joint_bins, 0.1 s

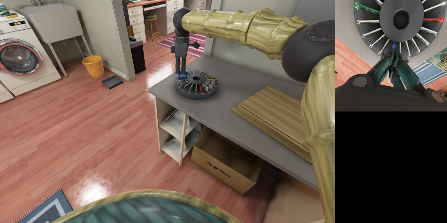R joints 114 -16 72 56 123 85 131, 750 385 856, -2 -1 -100, -90 -43 3, 2. Torso joints 394. Camera 138 46 1247, 58 40 -71, 56 -83 -1

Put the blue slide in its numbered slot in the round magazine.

128 128 128 128 128 127 128 0 128
